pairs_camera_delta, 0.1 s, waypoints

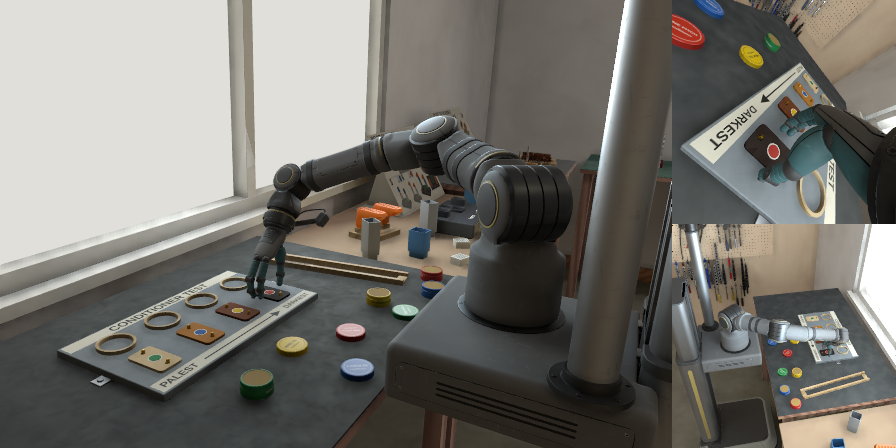R -131 123 1070, -2 96 28, -47 24 -85, 60, tips 12 4 105, 18 74 106, 3 79 105. Base. Camera 453, 2 -96 -28

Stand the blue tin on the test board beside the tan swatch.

position x=+64 y=-31 z=-1 rotation rx=-0.2 ry=+10.1 rz=+3.0 grip=-2 thumb thumb_x=+0 thumb_y=-1 thumb_z=+0 index index_x=+0 index_y=-1 index_z=+0 middle middle_x=+0 middle_y=-4 middle_z=+0 | base forward=+0 left=-1 turn_left=+0.0
